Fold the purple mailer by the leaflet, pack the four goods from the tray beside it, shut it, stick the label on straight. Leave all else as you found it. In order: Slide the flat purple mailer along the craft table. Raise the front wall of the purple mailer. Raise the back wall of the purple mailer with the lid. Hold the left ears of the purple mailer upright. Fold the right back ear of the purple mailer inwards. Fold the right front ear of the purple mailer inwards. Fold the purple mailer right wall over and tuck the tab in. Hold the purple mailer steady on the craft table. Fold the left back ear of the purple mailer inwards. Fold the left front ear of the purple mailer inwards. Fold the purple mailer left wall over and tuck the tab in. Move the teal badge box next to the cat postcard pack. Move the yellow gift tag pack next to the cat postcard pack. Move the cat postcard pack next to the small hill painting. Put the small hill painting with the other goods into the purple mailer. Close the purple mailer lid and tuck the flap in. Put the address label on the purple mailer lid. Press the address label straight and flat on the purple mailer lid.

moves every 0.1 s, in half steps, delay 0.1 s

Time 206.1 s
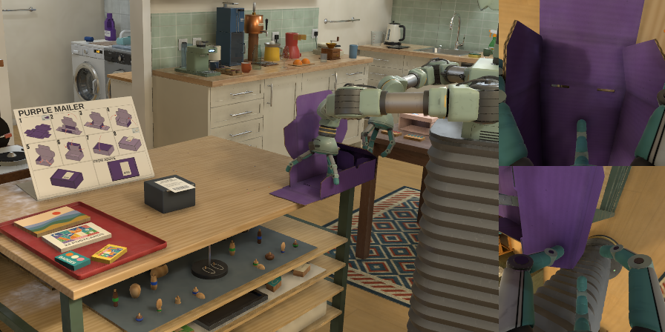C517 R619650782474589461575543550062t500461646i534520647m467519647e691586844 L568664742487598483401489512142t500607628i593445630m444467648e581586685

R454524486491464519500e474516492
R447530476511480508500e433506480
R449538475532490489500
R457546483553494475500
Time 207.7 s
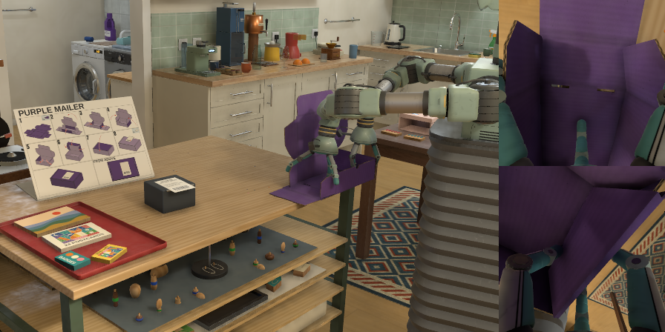C517 R609664782496600496566505575058t500459647i530517647m470517647e659581830 L568664742487598483401489512142t500607628i593445630m443467648e581586685

R499498498503500496500t500501500i495497500
Rt500500501i495497500m505498500
R499498498504500498500i495497500m505498500
Ri495497500m504497500
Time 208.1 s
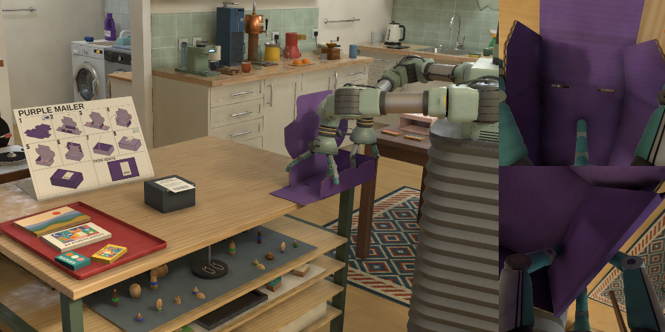C517 R609664782498600498566503575050t500457647i524514647m475515647e658581829 L568664742487598483401489512142t500607628i593445630m443467648e581586685

R497498499503500496500i495497500m504497500
Ri495497500m504497500
R496498497503500496500i495497500m505498500
Ri495497500m505498500
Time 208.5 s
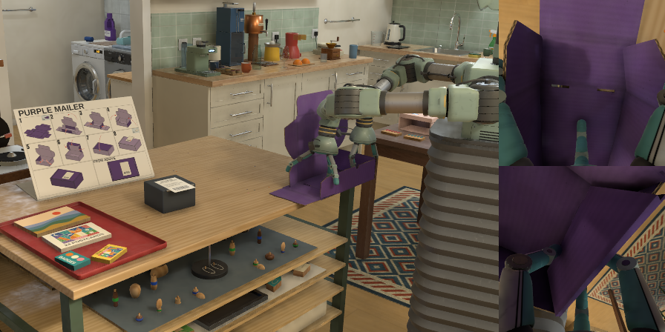C517 R609663782499600499566502575043t500457647i519511647m479512647e657580829 L568664742487598483401489512142t500607628i593445630m443467648e581586685

Ri495497500m505497500
Ri494496499m505497499
Ri494496499m501499500
Ri494495499
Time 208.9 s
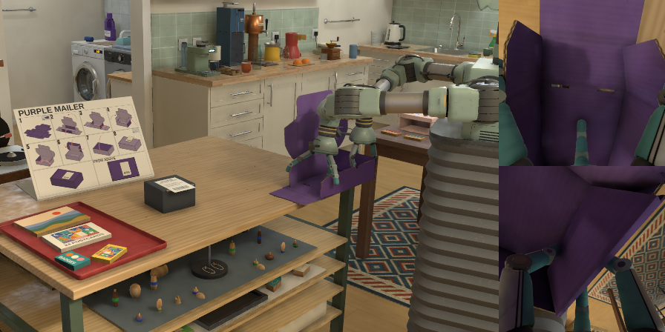C517 R609663782500600500567501575037t500457647i515510648m484510647e656580828 L568664742487598483401489512142t500607628i593445630m444467648e581586685

Ri494495499
Ri493495499
Rt500501499i493494498
Ri492494498
Rt500505499i491493495m506496497
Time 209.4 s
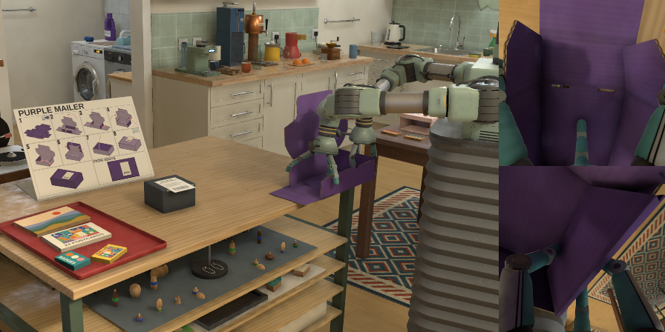C517 R609663782500600500567501575035t500457647i511509649m484510647e656580828 L568664742487598483401489512142t500607628i593445630m444467648e581586685

Rt500516497i480486486m518489490
Rt500526492i471480475m527484481
R498498496t500526491i473480474m525484481
R495496494500500500500t500519493i472481475m525485481
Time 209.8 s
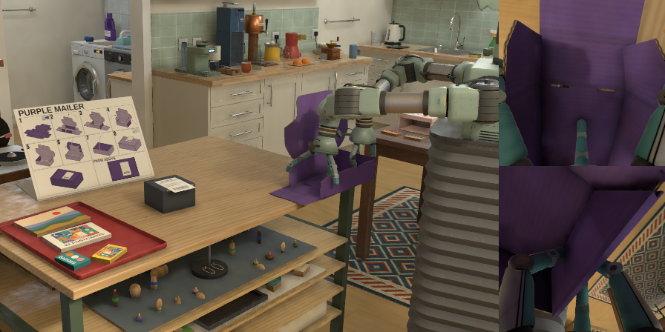C517 R610664783500600500567500574015t500469644i503505645m492505643e656580828 L568664742487598483401489512142t500607628i593446630m444467648e581586685

Rt500511497i471483476m526487482
Ri470483476
Rt500509497i469482474m527487480
R493496490t500510496i468482472m528486479
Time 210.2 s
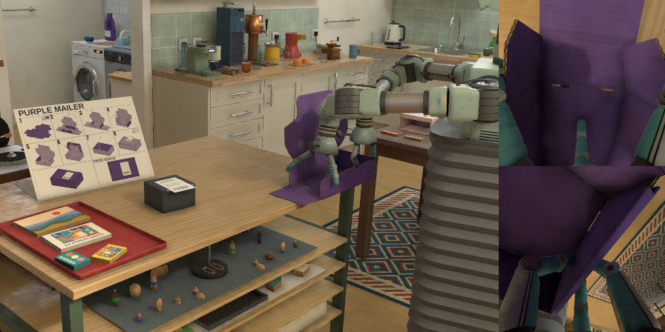C517 R610664783501600500567499574004t500481641i503501646m493502643e656580828 L568664742487598483401489512142t500607628i593446630m444467648e581586685

Rt500511495m529486478
Rt500510496i470483474m527487480
R491502491t500506498i473485479m524489484
R491506491t500504499i476487482m521490487
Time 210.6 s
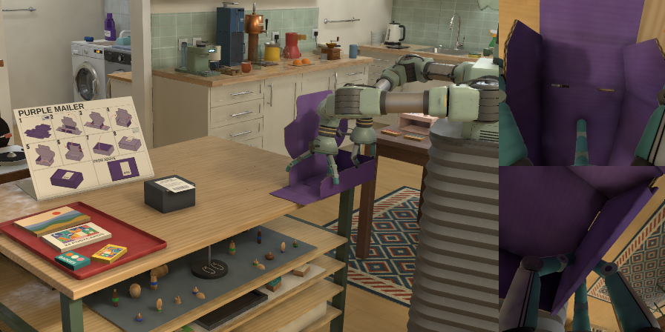C517 R610663783501600500567499574003t500481642i503501647m493502645e656580828 L568664742487598483401489512142t500607628i593446630m444467648e581586685

R493510490t500502499i478488484m519491488
R493512490t500501500i480488486m518492490
R493516490t500499500i481489487m516492491
R493518490i482489487m516493491
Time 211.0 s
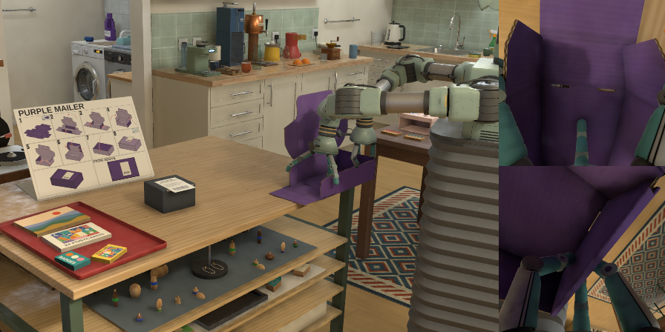C517 R610664783500600500567500574005t500481643i503502648m493502646e656580828 L568664742487598483401489512142t500607628i593446630m444467648e581586685

Rt500499500i482489488m515493491
Ri483489488
Rm514493492
Ri483489489
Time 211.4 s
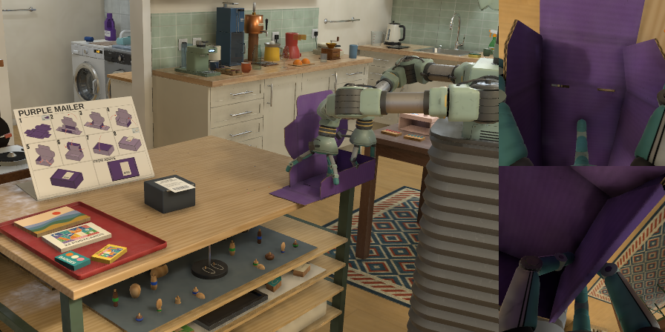C517 R610665783500600500567500574006t500479643i503503648m493503646e656581828 L568664742487598483401489512142t500607628i593446630m444467648e581586685

hold
Rt500500501i483490489
R494504492t500502500i481488486m516492490
R496502495t500503499i480487485m517491489
R496502497t500505498m518490489
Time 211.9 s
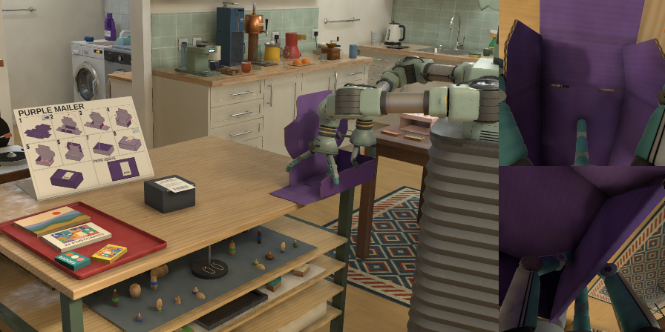C517 R610666783500600500567500574006t500479644i503503648m493503646e656581828 L568664742487598483401489512142t500607628i593446630m444467648e581586685

R499500498
R498502496
R496506497
R496508495m518492489
R496512495
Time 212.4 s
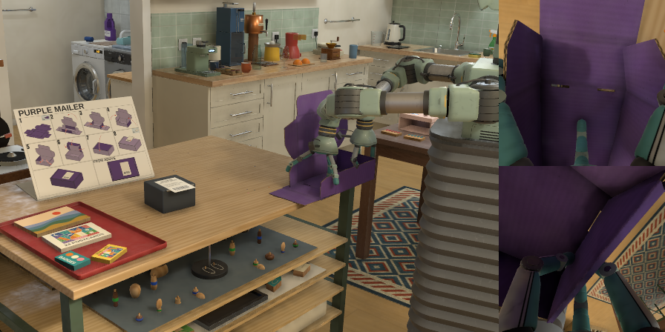C517 R611666783500600500567500574004t500480643i503501648m493501646e657581828 L568664742487598483401489512142t500607628i593446630m444467648e581586685

R496514495
R496518495
R496516495
hold
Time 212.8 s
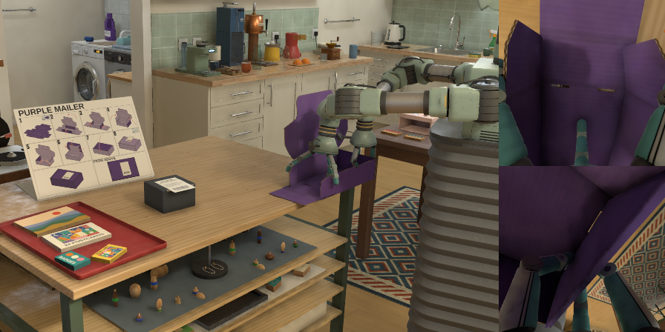C517 R610667783500600500567500574004t500480643i503500648m493501646e657582828 L568664742487598483401489512142t500607628i593446630m444467648e581586685

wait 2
Rt500502499i489495493m510496495
R496506495t500501500i499500500m501500500
R495504494t500499500i501501500m499501500
R496500495t500497500i502501499m498501499
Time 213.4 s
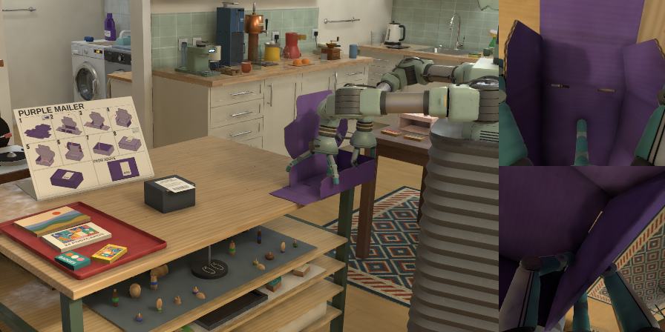C517 R610668783500600500567500574006t500480643i504502648m493502647e657582828 L568664742487598483401489512142t500607628i593446630m444467648e581586685

Rt500496500i503500499m497500499
R498496496t500490501i510504498m489505499
R498496496t500480502i524512497m478512499
R498494496t500478502i528515496m476514499
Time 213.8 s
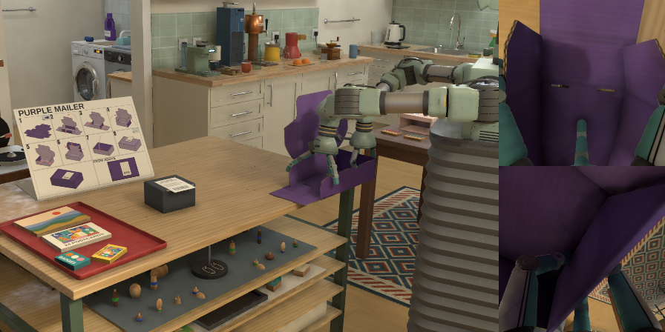C517 R610668783500600500567500575016t500473644i508505648m489505646e656583828 L568664742487598483401489512142t500607628i593446630m444467648e581586685

Rt500482502i518510499m488508501
Rt500489501i505503501m498503501
Ri497499502
R497500499t500499500m503499500
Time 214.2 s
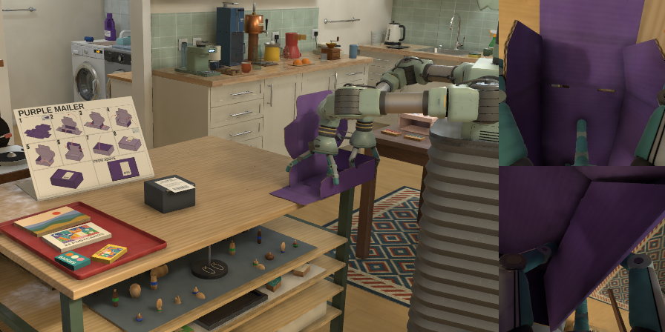C517 R610667783500600500567500575065t500449647i531517645m470517646e656582828 L568664742487598483401489512142t500607628i593446630m444467648e581586685

Rt500503500
Rt500505500
Rt500507500
Rt500508500
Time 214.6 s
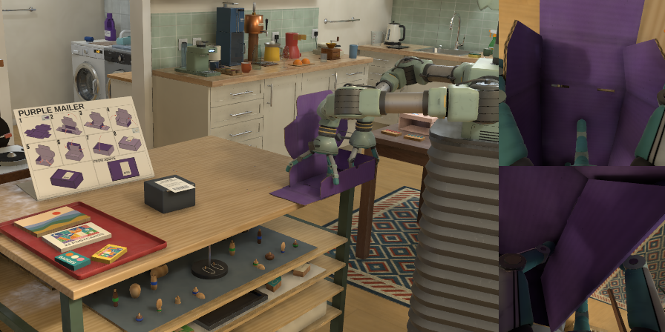C517 R610667783500600500567500575061t500448647i528516647m472516646e656582828 L568664742487598483401489512142t500607628i593446630m444467648e581586685

Rt500508500
Rt500508500
Rt500508499
hold
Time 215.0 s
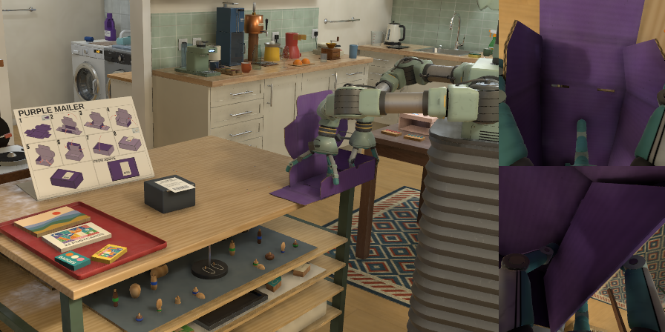C517 R610667782500600500567500575058t500453647i528516647m473516646e656582828 L568664742487598483401489512142t500607628i593446630m444467648e581586685

Rt500507499
Rt500507499
Rt500507499
hold
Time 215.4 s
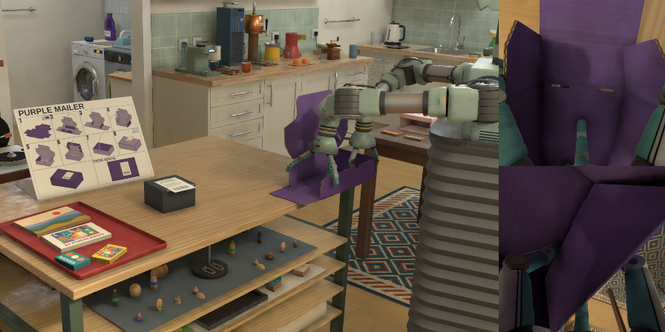C517 R610668782500600500567500575056t500455647i528516647m473516646e656582828 L568664742487598483401489512142t500607628i593446631m444467648e581586685

Rt500507499
hold
hold
Rt500506498
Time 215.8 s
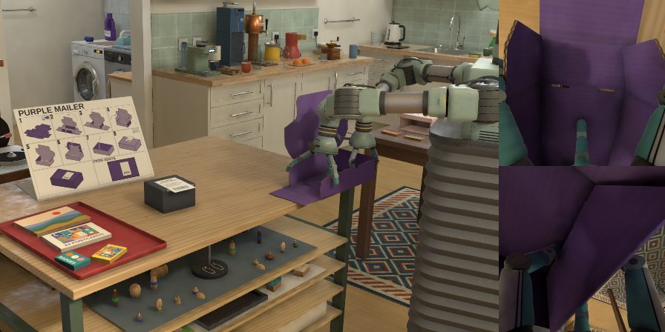C517 R610668782500600500567500575055t500457647i528516647m473516646e656582828 L568664742487598483401489512142t500607628i593446631m444467648e581586685

hold
Rt500501500i491495500m509495501
Rt500514501i491495501m509495502
Rt500515502i490494501m510495501
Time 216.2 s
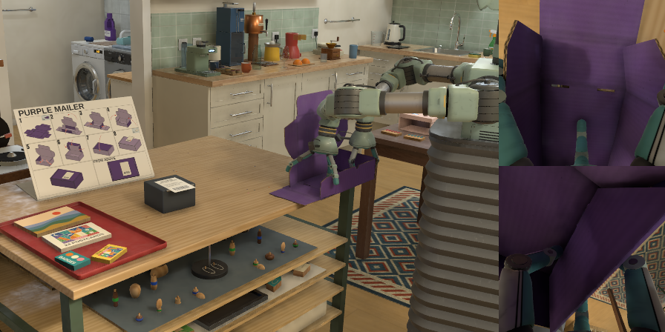C517 R610667783500600500567500575051t500459646i526515647m474515647e656582828 L568664742487598483401489512142t500607628i593446631m444467648e581586685

Ri491495499m509495499
hold
hold
hold
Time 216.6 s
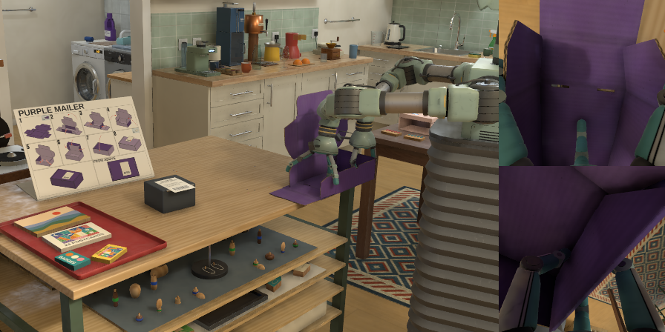C517 R610667783500600500567500575026t500472649i515508647m485509647e656582828 L568664742487598483401489512142t500607628i593446631m444467648e581586685

hold
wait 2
R500478500
R501456502
R501440502t500503499
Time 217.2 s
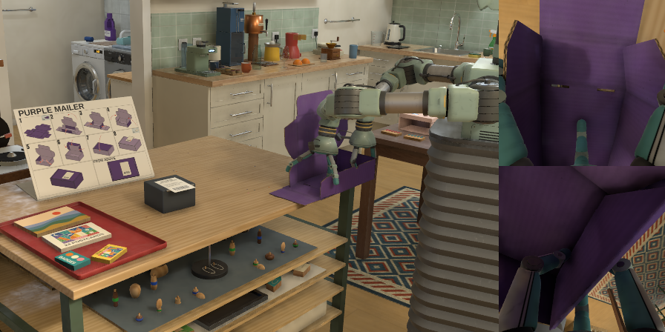C517 R610666783500600500567500575023t500472649i513508646m487508647e656582828 L568664742487598483401489512142t500607628i592446631m444467648e581586685

R502438504t500506499
R501456502
hold
hold
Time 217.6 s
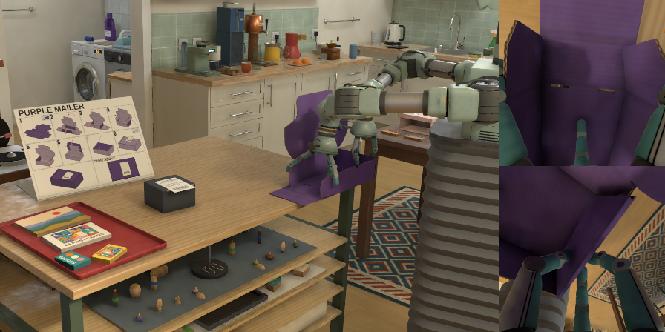C517 R610657783500600500567500575022t500474649i513508646m487508647e658575829 L568664742487598483401489512142t500607628i592446631m444467648e581586685

hold
hold
Rt500505498i497498500m504498500
R500498500i496498500m504497500
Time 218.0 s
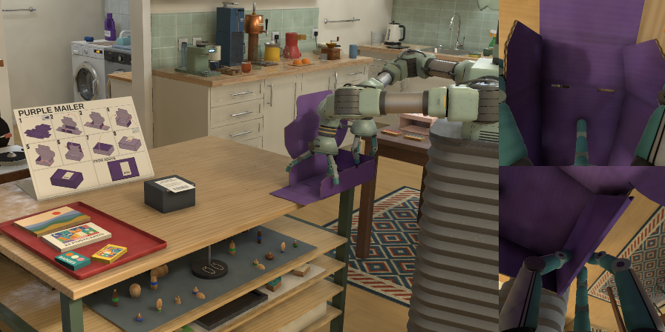C517 R610656783500600500567500575022t500474649i513508646m487508647e658575829 L568664742487598483401489512142t500607628i592446631m444467648e581586685

Ri496498500m504497500
Ri496498500m505497500
Ri496497500
Ri496497500m501500499
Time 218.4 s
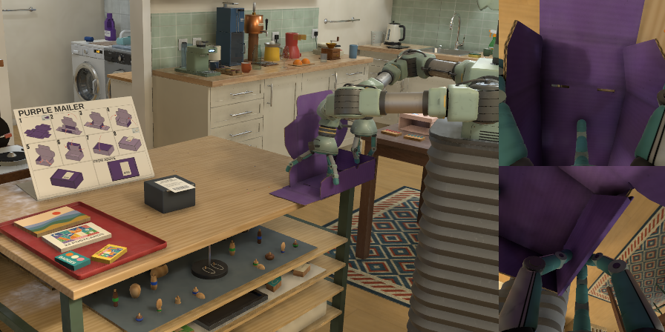C517 R610656783500600500567500575015t500475648i509506647m491505647e658575829 L568664742487598483401489512142t500607628i592446631m444467648e581586685

Ri495497499
Rt500510496i493496495m508495495
Rt500520491i482489486m520488487
Rt500528486i474484477m529483477
